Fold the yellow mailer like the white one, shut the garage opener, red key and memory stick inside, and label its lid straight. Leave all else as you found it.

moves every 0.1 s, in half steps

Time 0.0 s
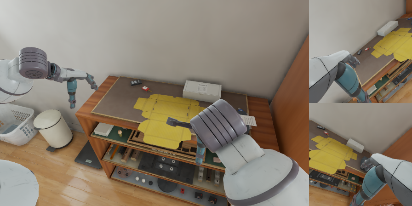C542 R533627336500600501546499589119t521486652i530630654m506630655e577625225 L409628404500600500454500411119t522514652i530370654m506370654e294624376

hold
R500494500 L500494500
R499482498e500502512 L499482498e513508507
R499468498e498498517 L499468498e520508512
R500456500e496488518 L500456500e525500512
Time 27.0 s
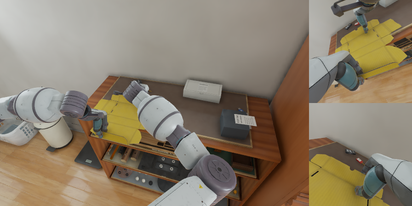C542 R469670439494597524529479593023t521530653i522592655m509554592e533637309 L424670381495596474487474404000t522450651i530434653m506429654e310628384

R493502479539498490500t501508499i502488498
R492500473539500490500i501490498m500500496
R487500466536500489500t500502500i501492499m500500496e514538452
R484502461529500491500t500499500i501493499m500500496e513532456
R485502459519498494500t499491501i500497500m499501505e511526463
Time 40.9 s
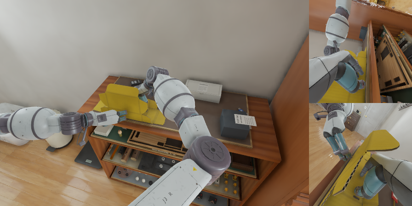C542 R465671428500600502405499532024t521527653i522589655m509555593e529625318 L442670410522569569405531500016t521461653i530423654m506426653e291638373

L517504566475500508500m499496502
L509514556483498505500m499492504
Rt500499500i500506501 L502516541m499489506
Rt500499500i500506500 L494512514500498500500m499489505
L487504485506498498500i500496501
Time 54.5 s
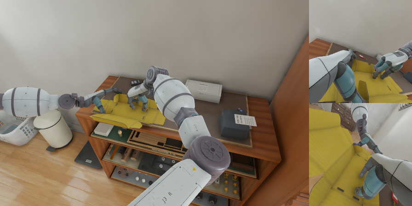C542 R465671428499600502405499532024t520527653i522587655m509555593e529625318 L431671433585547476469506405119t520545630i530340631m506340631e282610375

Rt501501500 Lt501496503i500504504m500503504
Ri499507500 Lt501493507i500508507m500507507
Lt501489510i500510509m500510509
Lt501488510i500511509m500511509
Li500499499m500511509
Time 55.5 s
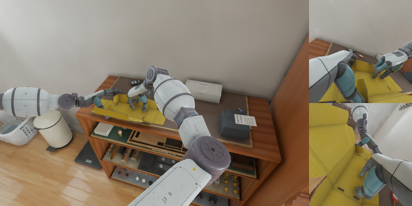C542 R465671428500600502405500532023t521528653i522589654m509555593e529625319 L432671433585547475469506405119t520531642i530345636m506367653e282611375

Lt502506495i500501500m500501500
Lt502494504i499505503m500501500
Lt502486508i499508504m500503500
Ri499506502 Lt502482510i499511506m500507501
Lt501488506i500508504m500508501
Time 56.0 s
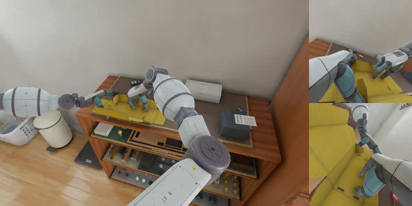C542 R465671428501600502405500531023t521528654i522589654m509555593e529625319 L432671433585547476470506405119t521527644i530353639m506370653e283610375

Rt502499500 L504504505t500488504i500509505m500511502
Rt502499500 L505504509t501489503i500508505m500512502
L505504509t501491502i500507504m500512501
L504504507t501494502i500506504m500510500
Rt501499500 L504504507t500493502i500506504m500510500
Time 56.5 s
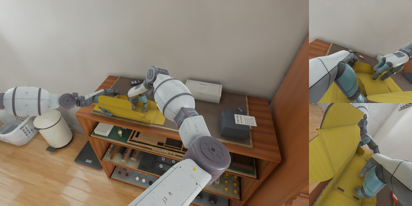C542 R465671428500600502405499531023t521528654i522588655m509555593e529625319 L432671434585547476470506405119t520515648i529363646m506378655e283610376

L505504509t500493502i500506503m500510500
Ri499507500 L505504509t500493502i500506503m500510500
L504504507t500493502i500505503m500509500
Rt501499499 Li500504502
Lt500492503i500504502m500508500
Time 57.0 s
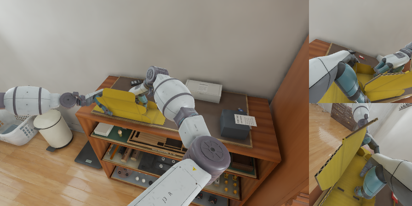C542 R465671428500600502405500531023t522528653i522588654m509555593e529625319 L432671435585547476469506405113t520512650i529372651m506384655e284610376

Rt501499500 Lt500489504i500509504m500514499
Lt500484505i500509504m500515499
Lt500483505
Lt501481505i500504502m500512500
Ri499506502
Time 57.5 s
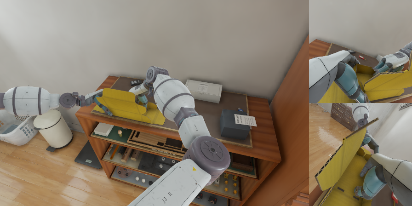C542 R465672428500600502405499532024t522527653i522588654m509555593e529625319 L432671435585547476469506405111t519515651i529381655m506386655e283611376

Rt500499501 Lt501480505
Li500505501
Rt499501500
hold
R503528501
R510506499 L504506505
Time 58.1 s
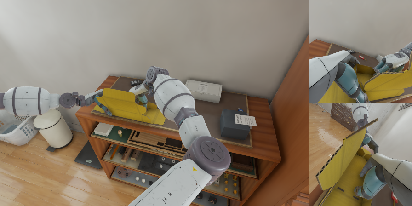C542 R465671428500600502405499532023t522528653i522588655m509555593e529625318 L432671435585547476469506405113t519516651i529380656m506386656e283611376

R519480494 L503506503
R529456491499500498500i500504500
R536442487502500506500i501497499e525474480
R540458481505500517500i501495499
R541478479506500527500i500495499 Lt500480505i500507502
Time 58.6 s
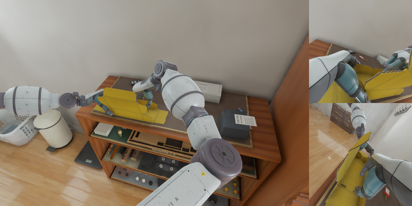C542 R473661425493600504405492531024t521528653i522591655m509555593e535622314 L433671435585547476470506405112t521515651i530379655m506385656e284610376

R545494477508500533500
R547496477511498534500
R547498475511498534500i500499500
R547498475511500534500 Lt500479505i500511502m500513499
R547498477509500535500e517538453
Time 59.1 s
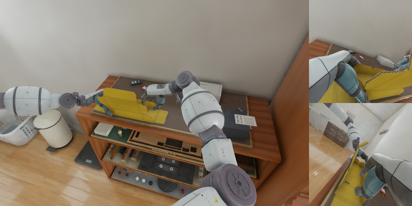C542 R483659418464592514412462528023t521528653i522589655m509555593e541633299 L433671435585547476470506405113t520515651i530378656m506385656e283610376

R547500477508500533500e513536456
R545498477510500532500e510536459
R537500478509500529500
R523500486506500519500
hold
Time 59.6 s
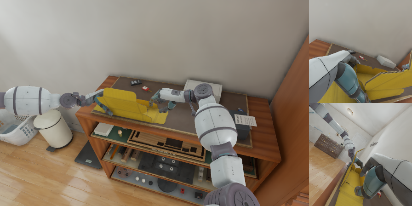C542 R492658414444581520423441525023t521528653i522588655m509555593e544641290 L433671435585547476470506405111t521514652i530380656m506385656e284610376

L500504500
R499502503
R505504494499498503500t500502500i500497500
R518508469503498510500t500505500i501495500
R526518442505498517500i501494500
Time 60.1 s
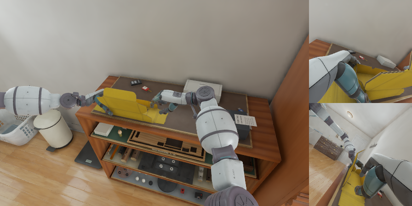C542 R493658410441578521425438523019t521531653i523585655m509555593e544642288 L433671435585547476470506405111t521514652i530380656m507385656e284609376

R517538419506498519500t500504500i501494500e520538416
R494552420503498516500t500504500i500495500e516538417
R462552453t500504500i500495500e503532451
R441540493t500504500i501495500e487528493
R446522529501500502500t500504500i501495500e479518527
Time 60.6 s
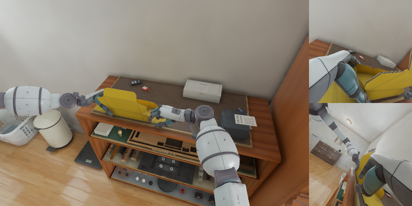C542 R486669399434572522431431521009t522536653i524577655m509555593e546651274 L433671435585547476470506405111t521514652i530380656m506385656e284610376

R467512548t500504500i501495500
R487504559500500500500t499504500i500495500
R491500559t499504500i500495500
R482500556t498505500i500495500
R466500546t498505500i501495500e478498545 Lt497483504i500505501m500514499
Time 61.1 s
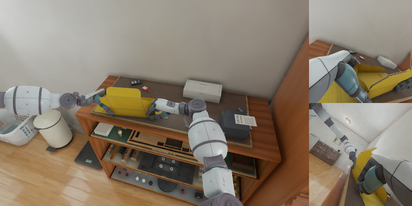C542 R482669412433571522432430521000t522543653i525564654m509555593e539653287 L432671436585547478472507404107t523511653i530381656m506385655e284609376

R453502531t499505500i500498501e484500530 L503504495498504501500
R450502520t499506500
R459506511t499509499
R477506507t499513498 Lt500477505i500503501m501512499
R509498508i498510504
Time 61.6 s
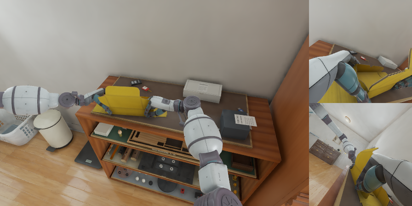C542 R477668415434572522431431521000t522538656i527552651m509554593e537653291 L431670437585547478472506404109t521512652i529380656m505385655e283609375

R538484513t499515497
R558462532t499511498i498511504e498470532
R566448551t503534487i503484492m500500497e490456554
R562452571t502516495i501496498m500499496e472454578 Lt498482503i500507502m500516499
R547476577t501504499i499504501m500500497e457460589 Lt500489501i500505502
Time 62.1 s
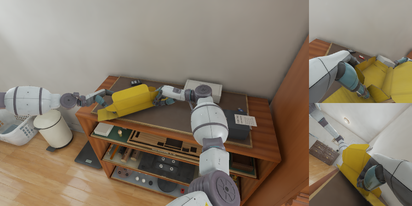C542 R492659427433571522432430521000t520548654i526562654m509554590e535645302 L433671435585547476470506405078t521490657i529384657m506398654e284610376

R527518567t505529489i504477490m500500497e451476578 Lt500493500i500505501m500505500
R509550541t505534485i505471486m500500496e459496551
R495556504t504523491i504481492m500500496e487518504 Lt500498499i500502500m500503500
R485536471t503502500i500503501m500500498e516528465 Lt500501499i501500500
R475518455t504509497i501495498m500500502e531530444 Lt500504499i500498499
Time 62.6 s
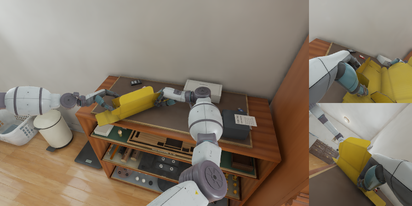C542 R492668431434572522431430521000t519549654i525564655m509555586e528645310 L433671435585547476470506405069t521485656i529388658m506402653e284610376

R465504454t504516495i502487495m500500496e531526444 Lt500507499i500497499
R454500468t503512496i502491497m500500496e520522458 Lt500509499i500496499m500499501
R447500483t503510497i502493498e507516477 Lt500509499i501495499m500498501
R446502502t502503499i501499500m500500496e494512500 Lt500508499i501495499
R456500514t502502499i500501500m500501498e487506512 Lt500506499m500498500
